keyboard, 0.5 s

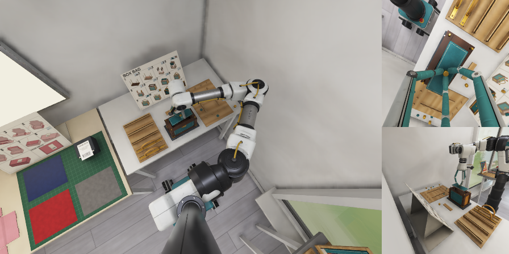R -68 949 445, 0 100 0, -50 0 87, 10, tips 0 -11 200, 11 6 201, -10 6 200. Base. Camera 1132, 0 93 36, 100 0 0

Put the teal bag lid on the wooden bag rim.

> d1 f14 s2 e1 x10
